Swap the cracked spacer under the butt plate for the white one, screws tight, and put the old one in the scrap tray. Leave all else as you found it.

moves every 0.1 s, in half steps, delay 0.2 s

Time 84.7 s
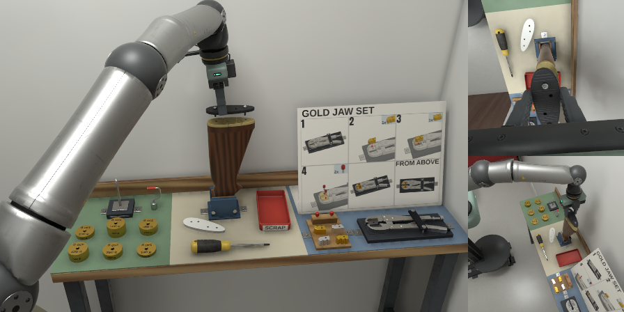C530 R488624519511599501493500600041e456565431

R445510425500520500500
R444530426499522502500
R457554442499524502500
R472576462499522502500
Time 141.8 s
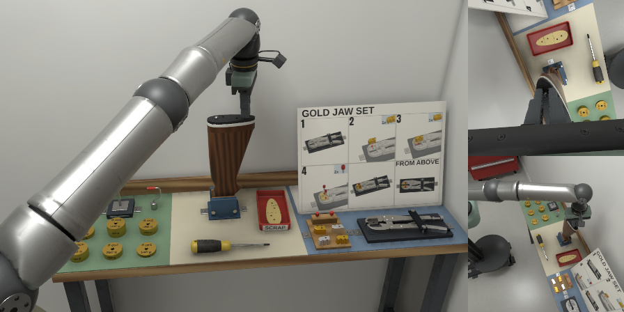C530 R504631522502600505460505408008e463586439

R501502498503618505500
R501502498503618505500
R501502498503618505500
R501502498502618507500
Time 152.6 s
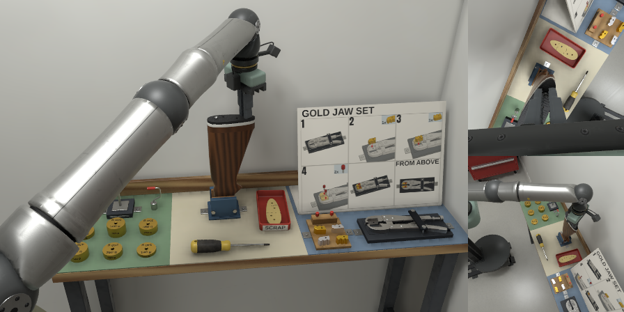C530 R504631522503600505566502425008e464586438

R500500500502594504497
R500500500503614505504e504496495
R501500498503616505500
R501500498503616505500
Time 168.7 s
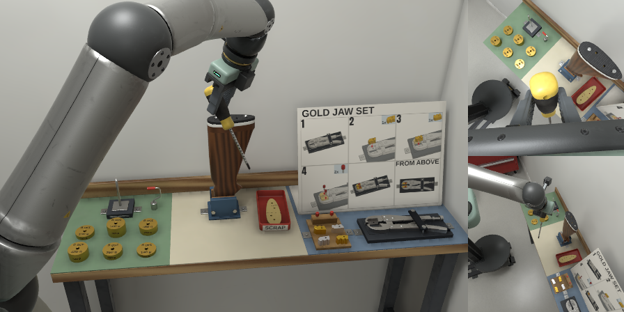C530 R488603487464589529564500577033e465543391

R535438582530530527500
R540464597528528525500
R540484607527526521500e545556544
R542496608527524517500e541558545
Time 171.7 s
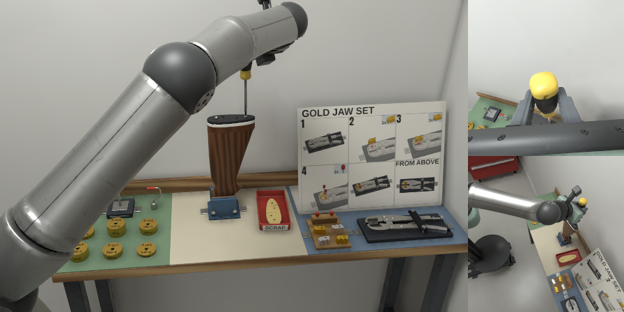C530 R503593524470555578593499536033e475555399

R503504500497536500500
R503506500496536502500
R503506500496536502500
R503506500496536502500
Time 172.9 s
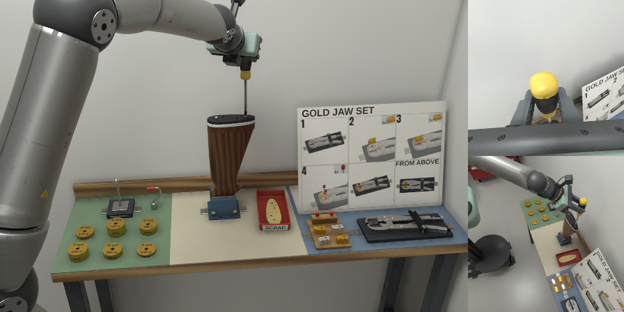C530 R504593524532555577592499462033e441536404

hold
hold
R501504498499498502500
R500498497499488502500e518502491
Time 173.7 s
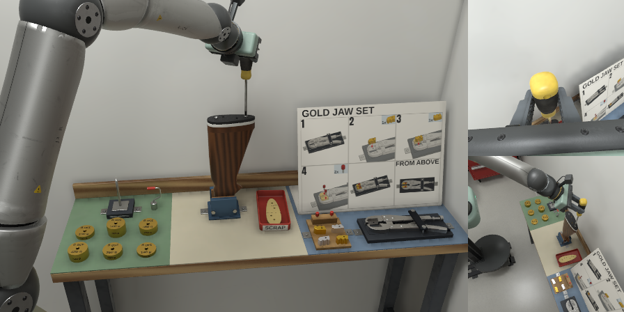C530 R504591524531556577592501462033e441536403

R472496500502456501500
R463494501502454501500
R463494501501452498500
R466496498501450498500
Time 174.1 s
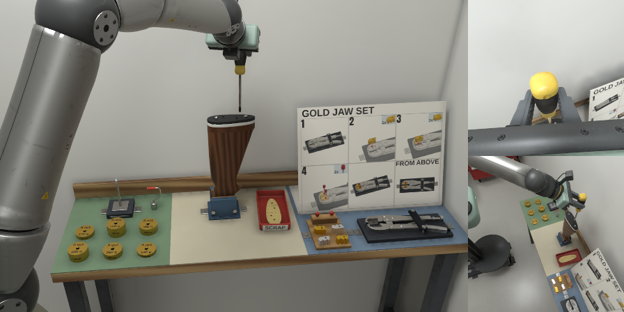C530 R499589524510557582599501488033e452538398

R467494496502452501500
R467494496502452501500
R465496495502452501500
R467498496500454500500
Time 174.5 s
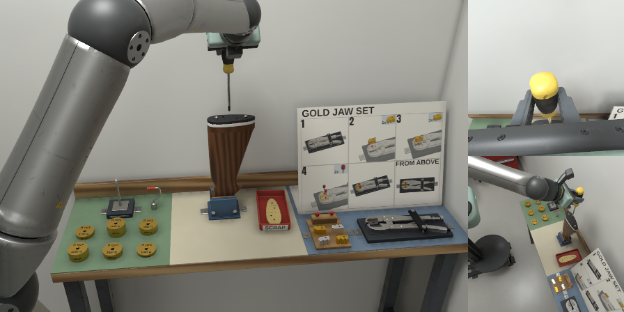C530 R491588524480556580597500524033e461543398

R470498496500460500500e537536522
R474498497500466500500
R488498496502480501500
hold
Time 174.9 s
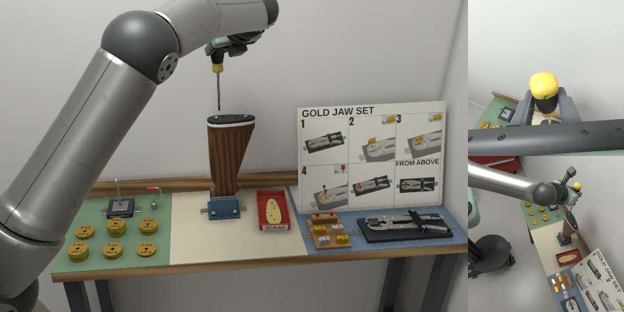C530 R484587523454556568583500556033e468550402

hold
R500510500500498500500
R501520498502496501500
R503522500502496501500
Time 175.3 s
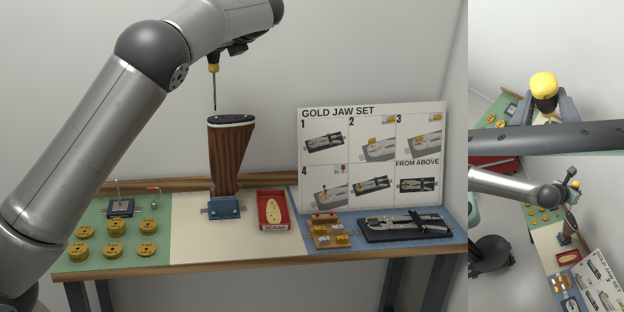C530 R483588522451556567581500558033e469552403

R501516498
R500514500
R500512500
hold
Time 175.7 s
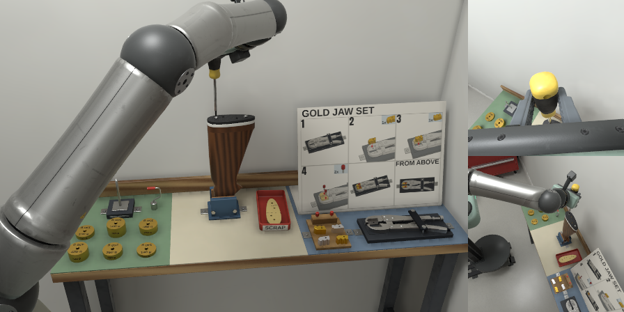C530 R483592522449555566580500560033e471553403

R500504500500500500500
hold
R500504500
R500504500500502500500
R502504501500514500500
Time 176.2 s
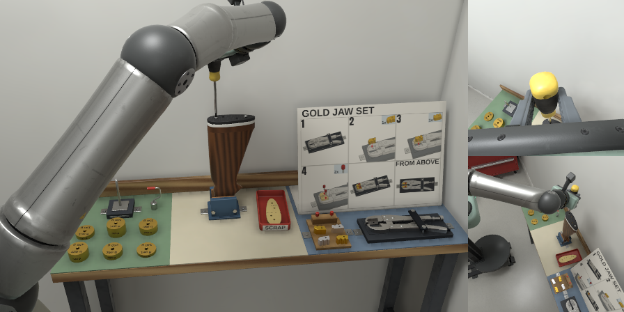C530 R483593522450555567580500560033e471553403

R500504503499528502500
R500504503500534500500
R502504501497536500500
R504504501499536502500
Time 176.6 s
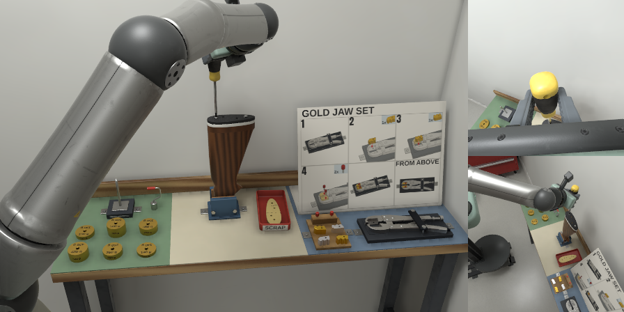C530 R484593522462554575589499546033e467547398

R504504501499536502500
R504504501496536502500
R504504501496538502500
R503504500497538500500
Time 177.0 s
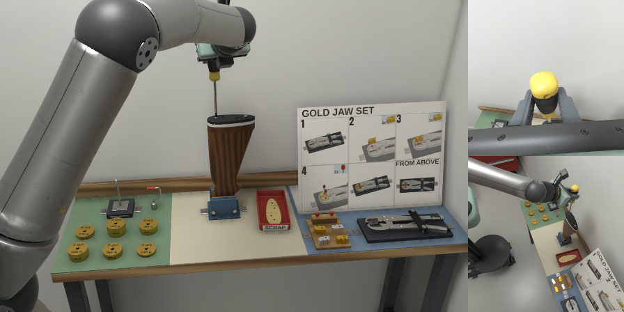C530 R484593523482554582598499522033e458540394

R503506500497538500500
R504506498496538502500
R504506498497540503500
R504506498497540503500
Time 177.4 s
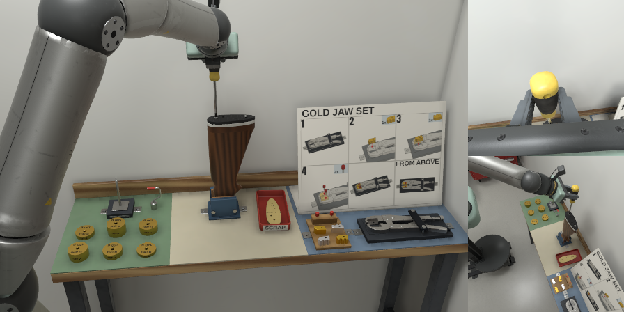C530 R485593523503554584600499497033e449535394

R504506498497536503500
R503504497499526502500
hold
hold
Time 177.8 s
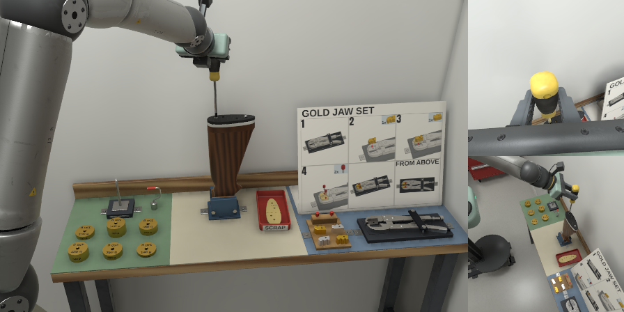C530 R485593523521554581597499475033e438532397

hold
R503504497497496503500
R501498498497488503500
R500486497499490502500
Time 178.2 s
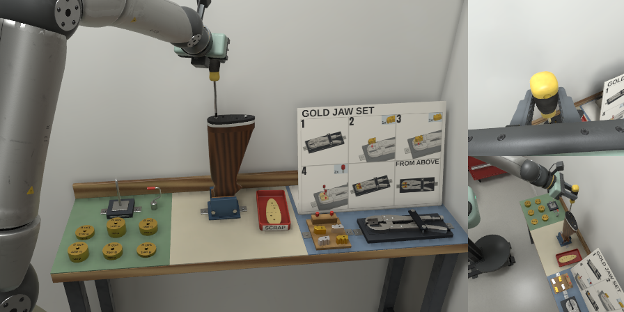C530 R485593523520554581597500476033e439533396

R495472491497492500500
R489472453486482502500
R486484412473468502500
R484492392469460501500
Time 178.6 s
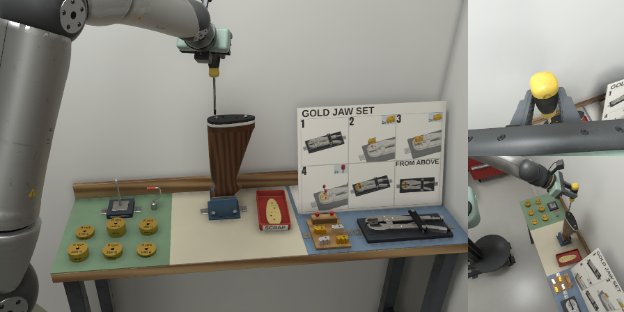C530 R484589519511559580599500486033e439531393

R481500395466458501500e497488462
R483518407466458498500
R488538419465458495500
R489564440465456492500
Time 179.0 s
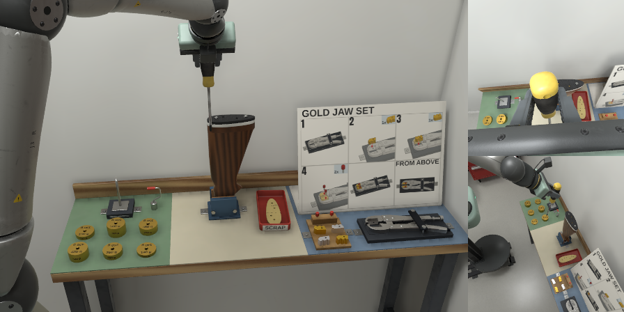C530 R481590494488578561598499520033e437529385

R493584458465456490500
R493598474467458487500
R493606484471460485500
R496610486473460483500
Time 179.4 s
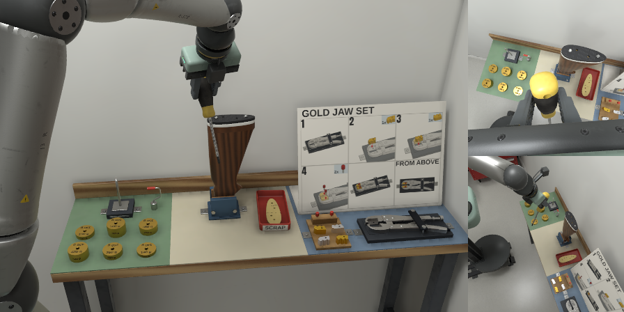C530 R479606486481591538589500547033e443532390

R498610486474460482500e531528545
R497606488476462478500e523528544
R498604486478462477500
R499604489479462475500
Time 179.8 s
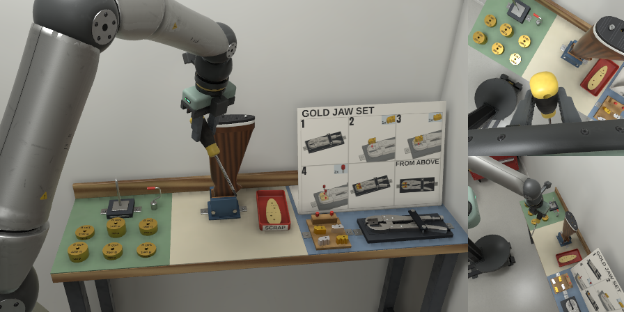C530 R479633483488599511568500573033e449538400

R500606490480462474500
R502606491481460472500
R503602493485460470500e492532555
R503602493488462470500e485532554
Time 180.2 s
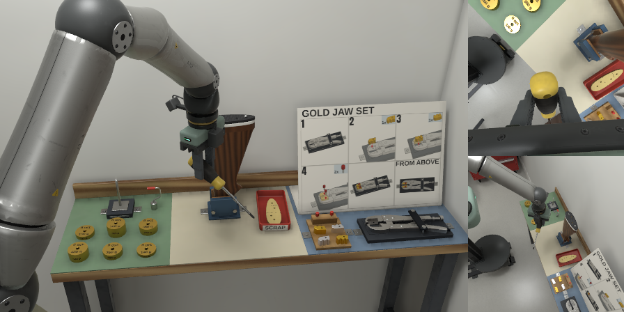C530 R479654481505600497546500589033e449545413

R503602493489462468500e474534561
R501602496492462468500e461538568
R503602497495462468500e444546576
R504602498499462466500e420558584
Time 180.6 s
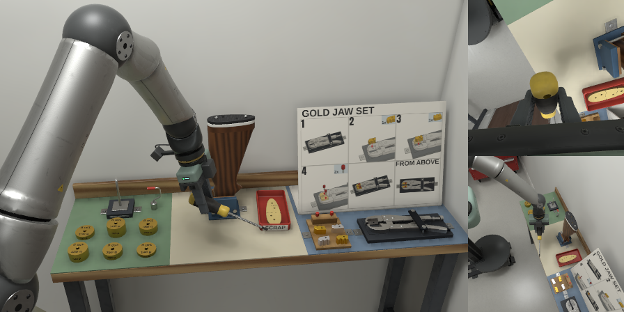C530 R480677479529596494518501598033e444553426

R503598500501464467500e396570588
R500582500501476480500
R500564500502490491500
R503540500
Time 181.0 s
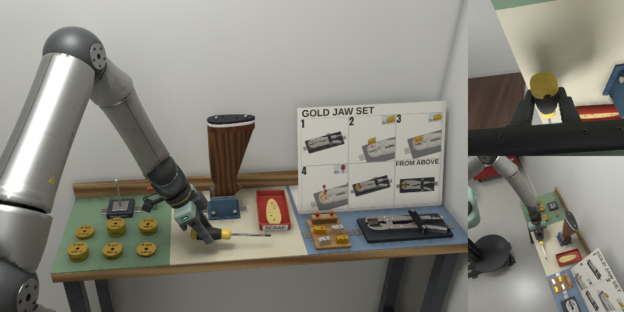C530 R480698479549587503493500600033e426567443

R499520502
R500508500500500500500
hold
hold
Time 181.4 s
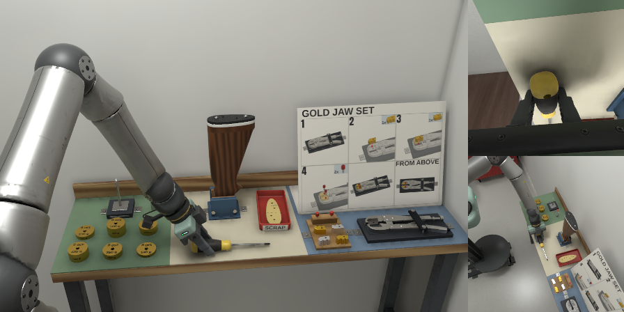C530 R480704479550587505492500600033e422572447

R500502500500500500510
R500502500500500500507
hold
hold
R500486500
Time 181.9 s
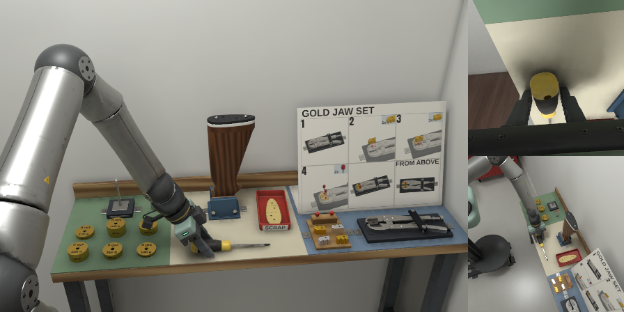C530 R480704479550587505491500600040e422573447

R500462500
R501440493500500500530
R503424484
R503418477e515428443
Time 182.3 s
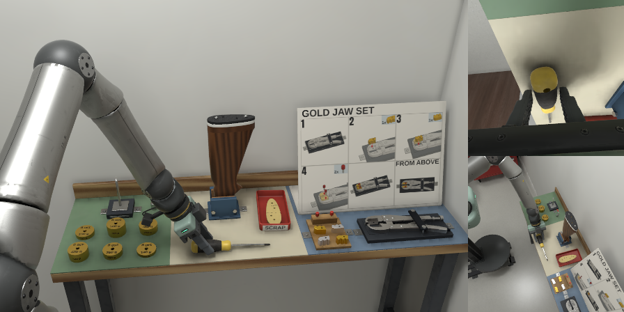C530 R480699479550587505491500600040e424566443

R501418473e516430438
R503428474e511440442
R501442480e506456454
R502464488e504472470
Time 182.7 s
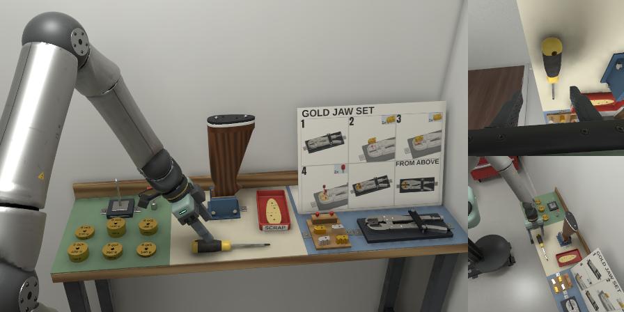C530 R481681474550587505491499600070e426551430

R501484496e503490487
R500498500e501500498
hold
hold
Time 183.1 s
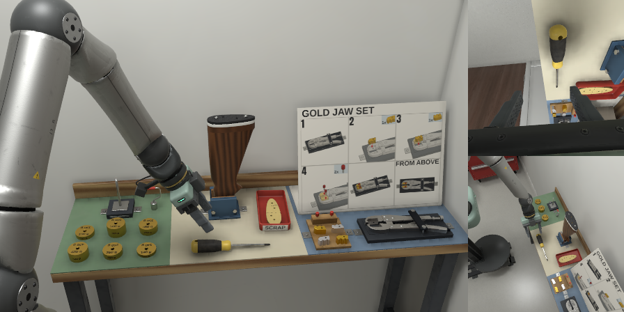C530 R481674472549587505491500600070e427547426

hold
hold
hold
hold
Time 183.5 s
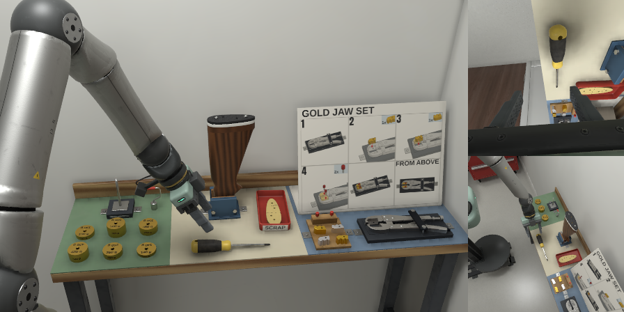C530 R481674472549587504491500600070e427547426

hold
hold
hold
hold
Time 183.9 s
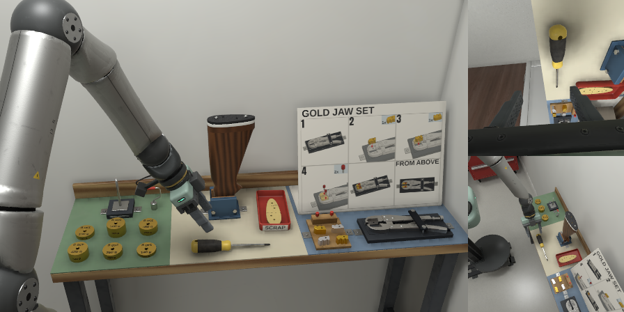C530 R481674472549587504491500600070e427547426

done
